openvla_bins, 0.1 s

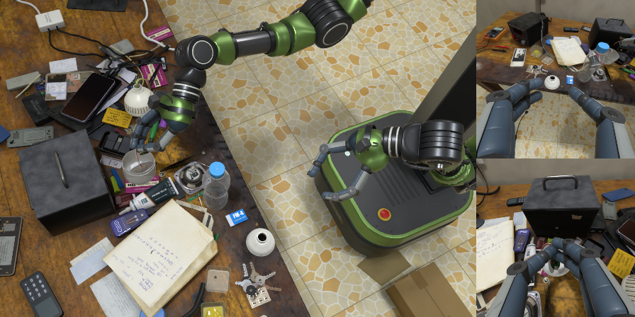R -218 -30 1069, -73 63 28, -52 -77 37, 0, tips 0 -5 146, 12 2 147, -12 2 147. L 172 49 977, -75 59 28, -48 -79 38, 40, tips 0 29 146, 12 -28 147, -12 -28 147. Camera 1060, 7 -47 -88

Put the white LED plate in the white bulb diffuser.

126 132 132 128 128 128 0 128 128 128 128 128 128 128 128 128 128 128 128 128 128 128 81 128 128 128 128 128 128 128 128 128
